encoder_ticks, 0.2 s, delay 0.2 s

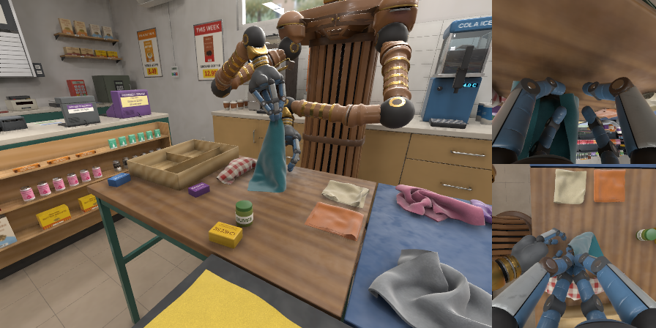R joints 41 63 -72 116 78 -97 113, 613 -54 263, 2 34 -94, 71 -67 -22, 1, tips 0 -11 182, 11 1 181, 0 9 183, -10 -3 184. L joints 20 53 -104 114 18 -110 67, 566 -30 46, 55 22 -81, -80 44 -42, 48, tips 0 34 179, 34 0 179, 0 -34 179, -34 0 179. Torso joints 391. Base. Camera 1377 333 391, -77 -53 -36, -56 83 -2
2514,2768,1230,3365,2935,941,3331,1,0,-11,182,11,1,181,0,9,183,-10,-3,184,2273,2656,869,3342,2252,795,2814,48,0,34,179,34,0,179,0,-34,179,-34,0,179,391,0,0,2048

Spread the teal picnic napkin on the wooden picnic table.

2479,2795,1232,3353,2940,940,3359,0,0,11,168,-16,0,163,0,-23,165,24,0,164,2281,2657,865,3348,2251,796,2812,49,0,34,179,33,0,179,0,-33,178,-33,1,179,391,0,0,2048
